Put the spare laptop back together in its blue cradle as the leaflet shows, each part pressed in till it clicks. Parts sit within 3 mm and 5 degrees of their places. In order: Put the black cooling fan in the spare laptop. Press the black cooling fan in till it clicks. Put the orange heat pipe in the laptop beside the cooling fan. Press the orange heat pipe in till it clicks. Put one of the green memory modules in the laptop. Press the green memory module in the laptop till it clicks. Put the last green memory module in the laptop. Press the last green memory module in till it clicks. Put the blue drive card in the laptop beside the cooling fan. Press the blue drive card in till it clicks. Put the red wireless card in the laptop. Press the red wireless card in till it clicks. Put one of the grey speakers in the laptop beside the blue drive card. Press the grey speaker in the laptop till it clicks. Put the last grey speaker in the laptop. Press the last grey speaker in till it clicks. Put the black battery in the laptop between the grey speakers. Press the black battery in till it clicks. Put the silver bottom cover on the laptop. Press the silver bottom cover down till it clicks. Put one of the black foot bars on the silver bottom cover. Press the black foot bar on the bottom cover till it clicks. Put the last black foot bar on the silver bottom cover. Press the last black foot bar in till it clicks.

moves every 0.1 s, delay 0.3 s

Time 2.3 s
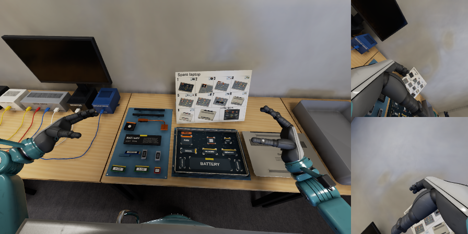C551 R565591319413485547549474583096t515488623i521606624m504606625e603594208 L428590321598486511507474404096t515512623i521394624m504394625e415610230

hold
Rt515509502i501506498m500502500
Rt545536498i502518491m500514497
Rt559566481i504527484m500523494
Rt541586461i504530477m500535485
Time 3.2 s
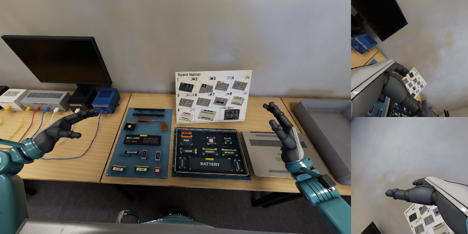C551 R566591319413485547549474583068t578549607i525631610m504631619e603594208 L428590321598486511507474404096t515512623i521394624m504394625e415610230

Rt496489509i491466522m500464519
Rt489475512i490435524m500414509
Rt478462508i494427513m502406473
Rt467455496i500446500m503436453
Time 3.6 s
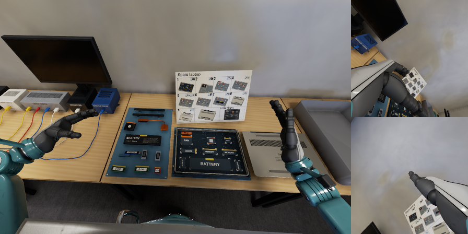C551 R566591319413485547549474583028t560601576i526637604m504650606e603594208 L428590321598486511507474404096t515512623i521394624m504394625e415610230

Rt476468493i501474496m502477463
Rm501496486
Rt493494498i500498499m500498493
Rt497498498m500499496
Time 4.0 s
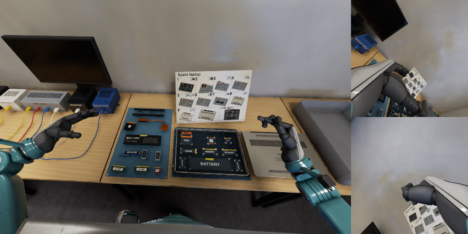C551 R565591319413485547549474583000t538564587i516558627m505548592e603594208 L428590321598486511507474404096t515512623i521394624m504394625e415610230

R500500501
R500500505500501499500t498498499i500499500m500500499
R499501511500502497500i500498500e502502509
R498502517500504495500i500499500e504502514
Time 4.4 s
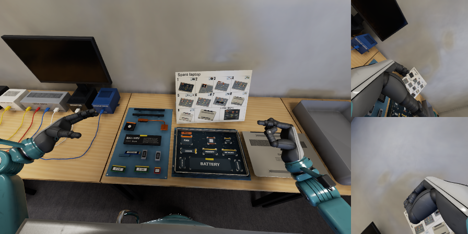C551 R566591319413485547549474583000t523546582i517548624m506543576e603594208 L428590321598486511507474404096t515512623i521394624m504394625e415610230

R497502522500505493500e505502518
R496503526499505491500i500501500e505502522
R494505530498504489500e506501527
R492507534497504486500e507500531
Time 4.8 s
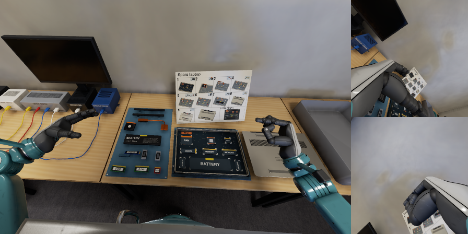C551 R565592324414488550551472581000t521544581i517547624m506543575e604595211 L428590321598486511507474404096t515512623i521394624m504394625e415610230

R491508536496504483500i500502501e507498534
R489509536496502480500i500502501e508495536
R488512534495500477500e509491538
R488513532494497474500
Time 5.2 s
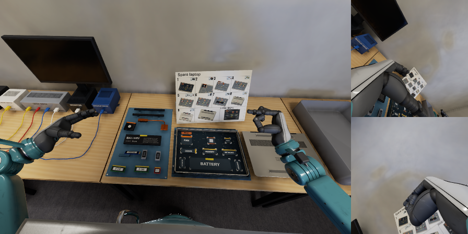C551 R563594336417503555551466579000t521543581i518545624m506543575e607595222 L428590321598486511507474404096t515512623i521394624m504394625e415610230

R489514528493494471500
R492514524493492469500e509481537
R495513518494489468500e508479534
R497510512494485468500e509476532
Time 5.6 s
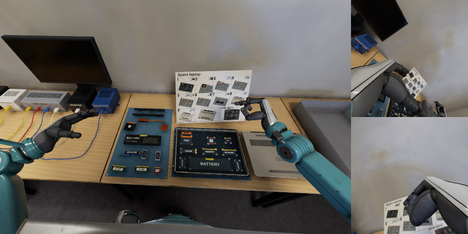C551 R558600351422533554538457582000t521544581i518547624m506543575e610592238 L428590321598486511507474404096t515512623i521394624m504394625e415610230

R503508507495483468500e510472529
R507504502496481470500e510470526
R511500498497479472500e509469522
R514496494497478475500e508470518
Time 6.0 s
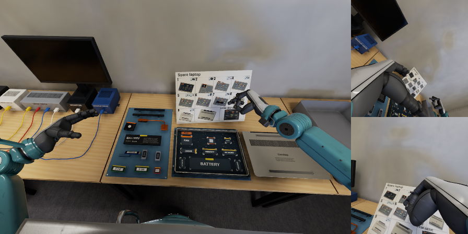C551 R556607358438569538504455589000t521544581i518547624m506543575e615583253 L428590321598486511507474404096t515512623i521394624m504394625e415610230

R516492492498478478500e507471514
R516490490499478481500e507472511
R517487490499479485500e506474508
R515486489500481488500e505477507
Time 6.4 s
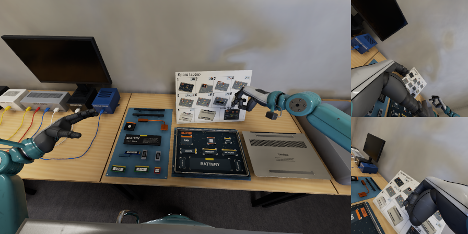C551 R561609357464591519462467586000t521544581i518547624m506543575e618570262 L428590321598486511507474404096t515512623i521394624m504394625e415610230

R514485490501483491500e505480503
R512487491501485493500e504483502
R510488493500488495500e503486501
R507490494500490497500e502490501
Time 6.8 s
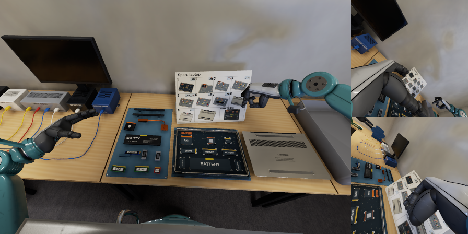C551 R569604352481598510432480571000t521544581i518547624m506543575e621559266 L428590321598486511507474404096t515512623i521394624m504394625e415610230

R505493496500493498500e501493501
R503497498
hold
R500501500500500500500
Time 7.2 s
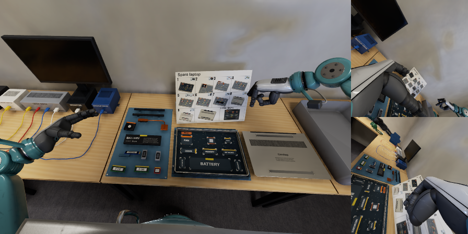C551 R573599349488599508419485556000t521544581i518547624m506543575e623553266 L428590321598486511507474404096t515512623i521394624m504394625e415610230

R500500500
hold
L500500501
L502501505501501501500
L506502514502502503500
L511503525503504505500
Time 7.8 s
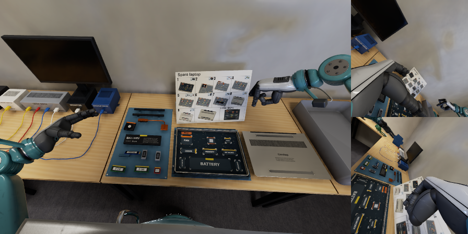C551 R574598348488599508417486554000t521544581i518547624m506543575e623552266 L428590321598486511507474404096t515512623i521394624m504394625e415610230

L517504535504506508500e488496532
L521506543505507511500e484493540
L523508548506507515500e483489546
L522509551507507519500e483484550
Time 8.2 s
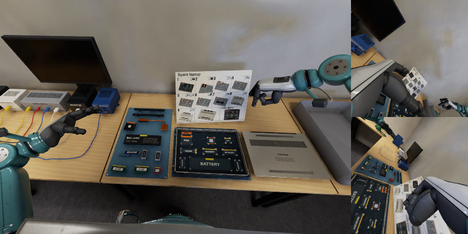C551 R574598348488599508417486554000t521544581i518547624m506543575e623552267 L430591327599489508505477403096t515512623i521394624m504394625e414610236

L518511551508507523500e482478550
L511513549507505525500e481473548
L501514546507504527500e481470543
L491513542507503528500e482468538
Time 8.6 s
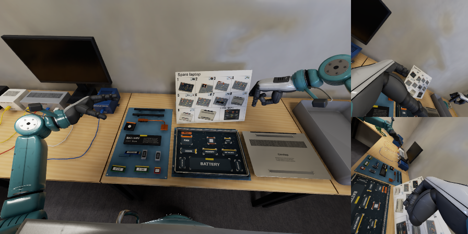C551 R574598348488599507417486554000t521544581i518547624m506543575e623552266 L440595345600509496497486401096t515512623i521394624m504394625e407606255

L482511536506501527500e484469531
L477509529505500524500e487472523
L476506522504499519500e489477516
L480503516503499514500e492483510
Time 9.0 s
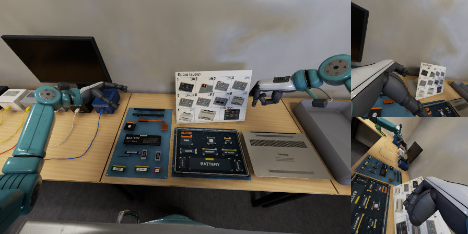C551 R574598348488599507417486554000t521544581i518547624m506543575e623552266 L441602365589545492493495400096t515512623i521394624m504394625e400594274

L488502509502499508500e496491505
hold
hold
hold
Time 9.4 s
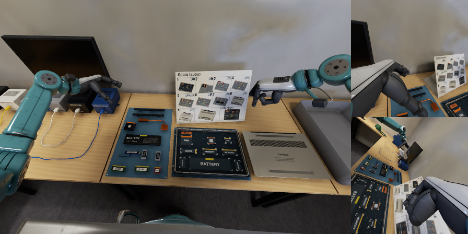C551 R574598348488599508417486554000t521544581i518547624m506543575e623552266 L431605375573569495494499400096t515512623i521394624m504394625e395584282

hold
R500501500 L500500500
R500504500e499508500 L500504500e500504500
R500510500e499519500 L500510500e501512501
R500517500e499528501 L500517500e501520501
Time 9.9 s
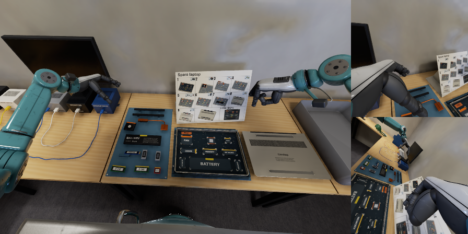C551 R574598348488599508417486554000t521544581i518547624m506543575e623552266 L430606376571571496495500400096t515512623i521394624m504394625e395583282

R500522501e499532501 L500522501e501524501
R500526501e499533501 L500527500e502526501
R500525500e499531501 L500526500e501526501
R500523500e500528501 L500523500e500525501
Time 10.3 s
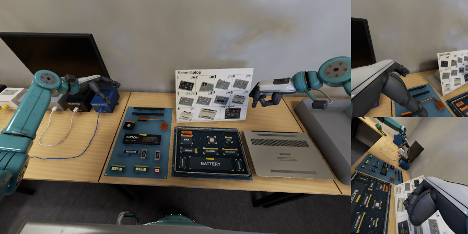C551 R574599347488599507417486554000t521544581i518547624m506543575e622555265 L430606374571571496495500400096t515512623i521394624m504394625e395583281

R500521500e501526502 L500521500e499524501
R500521500e501525502 L500521500e499523501
R500520500e501524502 L500520500499500500500e498522501
R500520500499500500500e501525502 L500520500e498523501
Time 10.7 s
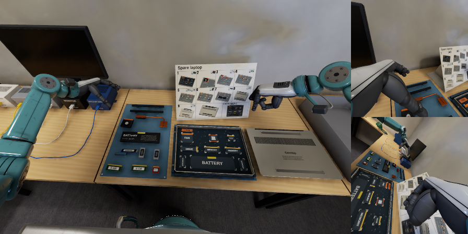C551 R574600345488599507417486554000t521544581i518547624m506543575e622559263 L430608372571570496495500400096t515512623i521394624m504394625e395585279

R500521500e501526502 L500521500e498524501
R499522500e501526501 L500522500e498525500
R500521500e502525501 L500521500e498524500
R500520500e502525501 L500521500e498524500
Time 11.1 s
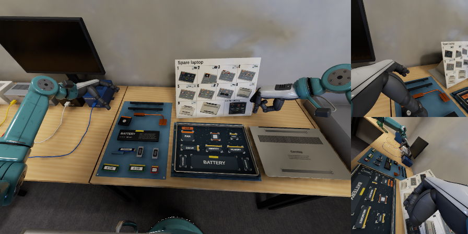C551 R574600342488599507417487554000t521544581i518547624m506543575e622561260 L430608369571570496495499400096t515512623i521394624m504394625e395586276

R500520500e502525501 L500520500e498524501
R500521500e502525501 L500520500e497524501
R500520500e502526501 L500520500e497524500
R500517500e502526501 L500517500501500500500e496523500
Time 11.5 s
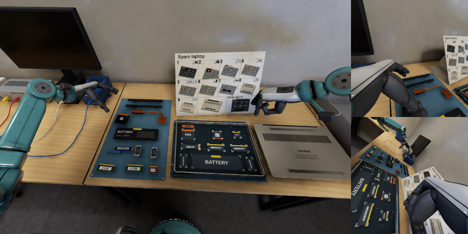C551 R573600338488599507417486554000t521544581i518547624m506543575e623562257 L429608365571571496495499400096t515512623i521394624m504394625e394587272

R500512500501500500500e502522501 L500512500e496520501
R500506499e501515500 Le497512501
R500501499e499507500
L500499499
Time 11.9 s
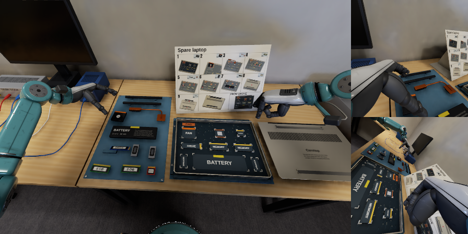C551 R573598334488599507417486554000t521544581i518547624m506543575e623564254 L429606361571571496495500400096t515512623i521394624m504394625e392587269

hold
hold
hold
Lm500502500
